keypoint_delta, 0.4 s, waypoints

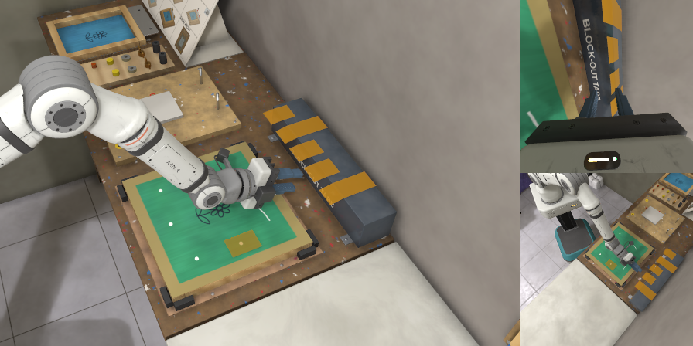R 100 902 806, 84 35 42, 32 -94 15, 32. Base. Camera 990, 2 74 68, 100 -3 0

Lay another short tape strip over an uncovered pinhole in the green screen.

R537499520511470505490530495 B500500500
